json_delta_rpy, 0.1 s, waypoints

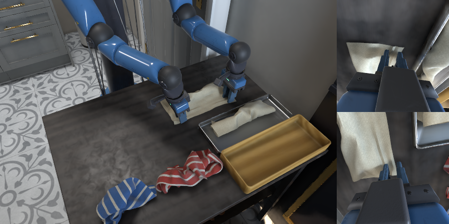R 562 45 29, 0 21 -98, 100 0 0, 22. L 552 275 17, 0 0 -100, 100 0 0, 23. Base. Camera 1104 -284 790, -58 30 -76, 46 89 -1

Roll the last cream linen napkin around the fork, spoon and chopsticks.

{"right": {"position": {"x": -2.8, "y": 0.4, "z": -0.1}, "rotation": {"roll": 0.0, "pitch": -0.2, "yaw": 0.0}}, "left": {"position": {"x": -0.2, "y": 0.0, "z": 0.5}, "rotation": {"roll": 0.4, "pitch": -0.7, "yaw": -0.4}}, "base": {"forward": -0.5, "left": -0.1, "turn_left": 0.0}}
